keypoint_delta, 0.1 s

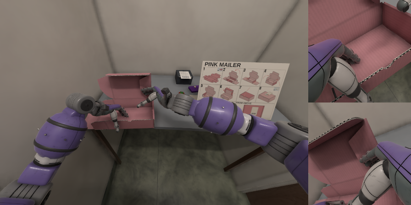R -63 340 392, -89 44 10, 11 0 99, 96, tips 15 -12 123, 21 104 125, 4 105 125, -13 106 122. L -168 447 320, 29 93 -21, -18 -16 -97, 93, tips 16 8 124, 21 -99 126, 5 -103 125, -12 -105 120. Base. Head 4 44. Camera 476, 0 69 72, 100 0 0

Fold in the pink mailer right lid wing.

R518501473503499493497501493t500500500i500502499m501503500r501502500 L502524504505488496501500462t499493502i501500500m498503500r499507502 B500500500
